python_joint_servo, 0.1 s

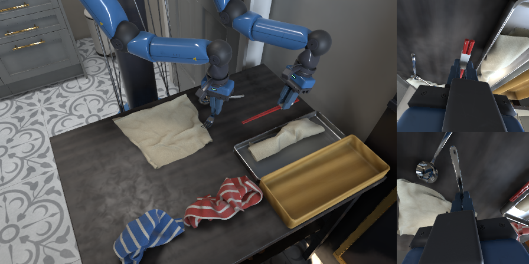R joints -39 25 76 0 -101 -88, 475 105 54, 0 0 -100, 80 60 0, 7. L joints 19 27 74 18 -106 75, 569 315 68, 0 -31 -95, 100 1 0, 16. Torso joints 650. Base. Camera 1104 -284 790, -58 30 -76, 46 89 -1
right.servo_j([-0.681, 0.441, 1.327, 0.002, -1.763, -1.528])
right.gripper.move(0.007)
left.servo_j([0.331, 0.471, 1.288, 0.309, -1.846, 1.317])
left.gripper.move(0.016)
torso.move(0.650)
base.move(0.000, 0.000, 0.000)

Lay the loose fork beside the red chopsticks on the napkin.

right.servo_j([-0.638, 0.377, 1.430, 0.003, -1.800, -1.449])
right.gripper.move(0.004)
left.servo_j([0.313, 0.417, 1.382, 0.315, -1.882, 1.348])
left.gripper.move(0.010)
